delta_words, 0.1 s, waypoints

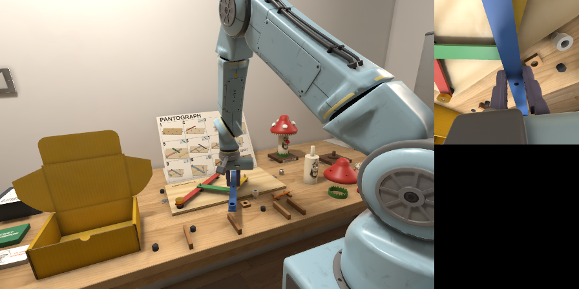R 28 333 654, 0 100 0, 99 0 -10, 21. Base. Camera 403, -1 29 96, 100 5 0

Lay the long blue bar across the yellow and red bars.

R right 17 away 49 ccw 32 close 21 B500500500
